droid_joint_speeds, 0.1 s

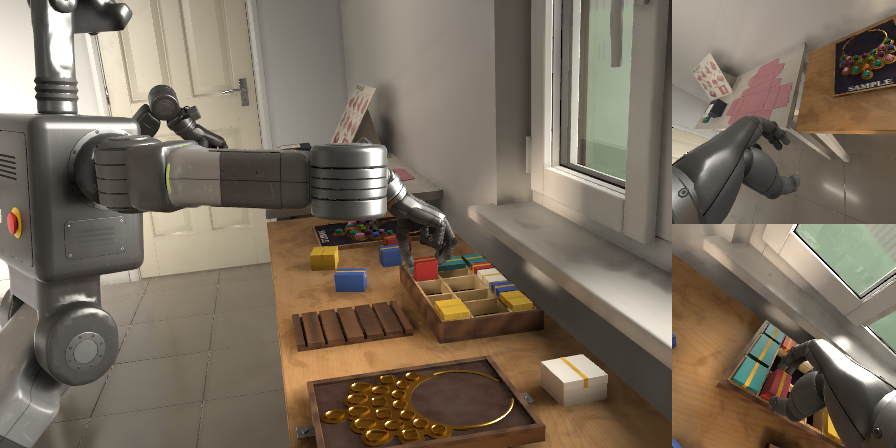R joints 95 68 -94 113 48 -79 88, 518 -373 71, 2 0 -100, 80 -60 1, 38, tips 15 20 124, 24 73 125, 7 73 125, -11 43 56, -22 42 51. L joints 55 47 -19 115 49 -102 32, 516 301 172, 0 0 -100, -100 0 0, 47, tips 15 -16 125, 24 -78 126, 6 -78 126, -10 -40 66, -22 -39 59. Torso joints 191. Base. Camera -340 -1070 466, 65 71 -28, 72 -69 -8

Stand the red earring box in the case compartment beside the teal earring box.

[-0.05, 0.01, -0.02, 0.00, -0.05, 0.04, 0.03, 0.76, 0.000, 0.000, 0.000, 0.000, 0.000, 0.000, 0.000, 0.000, 0.000, 0.000, 0.000, 0.000, 0.000, 0.000, 0.000, 0.00, 0.00, 0.00, 0.00, 0.00, 0.00, 0.00, 0.51, 0.000, 0.000, 0.000, 0.000, 0.000, 0.000, 0.000, 0.000, 0.000, 0.000, 0.000, 0.000, 0.000, 0.000, 0.000, 0.000, 0.000, 0.000, 0.00]
